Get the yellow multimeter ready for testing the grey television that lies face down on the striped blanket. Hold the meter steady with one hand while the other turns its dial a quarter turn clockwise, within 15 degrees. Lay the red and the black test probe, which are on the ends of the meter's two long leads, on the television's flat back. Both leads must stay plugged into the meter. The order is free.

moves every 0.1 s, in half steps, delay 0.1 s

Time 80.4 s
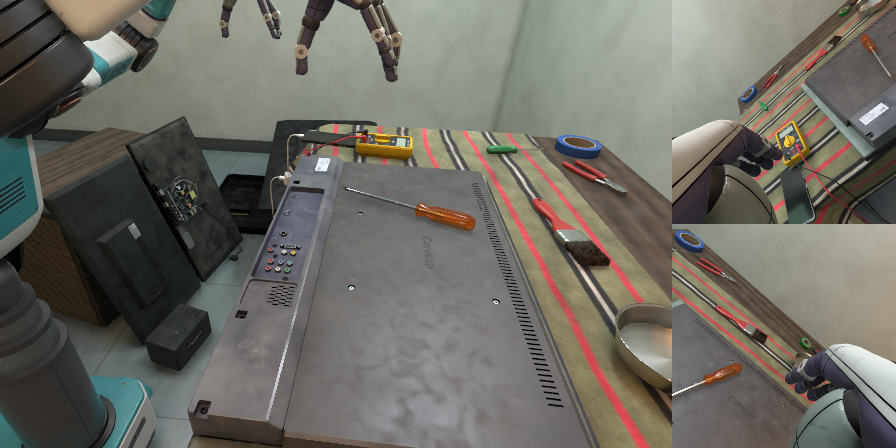C534 R504530388500600500600500492093t515490622i521603619m504605623r487605619l472601598e442513323 L454538502500600500400500508093t515510622i521397619m504395623r487394619l472399598e377550520

hold
R498498500500496500500t500504500i500497501m500496500r500496500l500498501 L504502501500496498500
R496498499500490500500t500507500i500494502m500493500r500493500l500495503 L512508502498490498500
R494498499500484500500t500510500i500491503m500490500r500490500l500493504 L521514503493484497500
R492498499500476500500t500511500i500490503m500489500r500490500l500494503 L531520501493478495500
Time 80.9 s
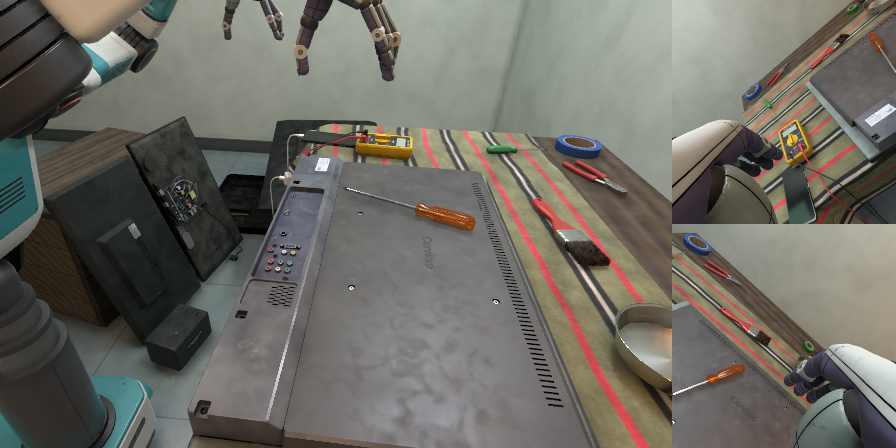C534 R504530388500600500600500497089t515495622i521599620m504600623r488600620l472598600e442513322 L456539502501600498400501503093t515510622i521397619m504395623r487394619l472399598e377550520

R488498500500470500500t500511500i500489502m500489500r500489500l501493503 L537526504493472493500
R488498498500468500500t500511500i500489501m500489500r500489500l501492503 L543528505491468491500
R489498498500466500500t500510500i500489501m500489500r500489500l501491503 L543528505491468491500
R488498500500466500500t500507500i500490500m500489500r500489500l500490503 L543530503491468491500
